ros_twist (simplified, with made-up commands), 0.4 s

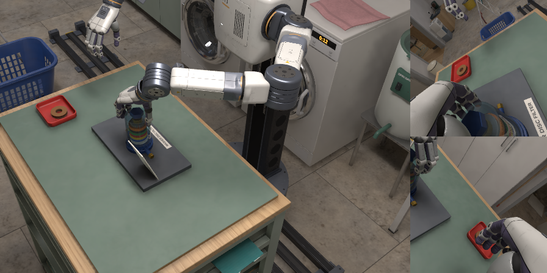R 548 -124 1115, 0 0 -100, 94 34 0, 66, tips 15 6 124, 21 87 125, 4 88 126, -12 88 122, -28 90 109. L 606 157 1057, 1 1 -100, -25 97 1, 67, tips 17 -8 125, 21 -89 125, 4 -90 125, -12 -84 121, -27 -83 111. Base. Camera 1100 1122 2024, -44 -57 -70, -81 59 3

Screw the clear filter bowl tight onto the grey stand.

right_twist: {linear: {x: 0.000, y: 0.000, z: 0.000}, angular: {x: 0.00, y: 0.00, z: 0.00}}
right_gripper: {position: 0.066}
right_thumb: {thumb_x: 0.000, thumb_y: 0.000, thumb_z: 0.000}
right_index: {index_x: 0.000, index_y: 0.000, index_z: 0.000}
right_middle: {middle_x: 0.000, middle_y: 0.000, middle_z: 0.000}
right_ring: {ring_x: 0.000, ring_y: 0.000, ring_z: 0.000}
right_little: {little_x: 0.000, little_y: 0.000, little_z: 0.000}
left_twist: {linear: {x: 0.002, y: 0.004, z: 0.000}, angular: {x: 0.00, y: 0.00, z: -2.07}}
left_gripper: {position: 0.052}
left_thumb: {thumb_x: -0.002, thumb_y: 0.001, thumb_z: 0.002}
left_index: {index_x: 0.000, index_y: 0.000, index_z: 0.000}
left_middle: {middle_x: 0.000, middle_y: 0.000, middle_z: 0.000}
left_ring: {ring_x: 0.000, ring_y: 0.000, ring_z: 0.000}
left_little: {little_x: 0.000, little_y: 0.000, little_z: 0.000}
cmd_vel: {linear: {x: 0.000, y: 0.000}, angular: {z: 0.000}}
